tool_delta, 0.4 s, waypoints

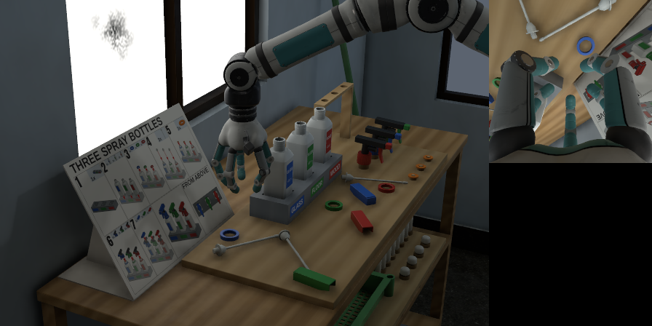R 3 738 1608, 2 100 1, -68 1 73, 59, tips 0 -40 147, 34 -11 147, 21 29 147, -21 30 147, -34 -11 147. Base. Camera 882, 0 40 92, 100 -1 0

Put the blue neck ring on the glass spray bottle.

R519500530499501486496t500504500i499500500m499498500r501498500l501500500 B500500500
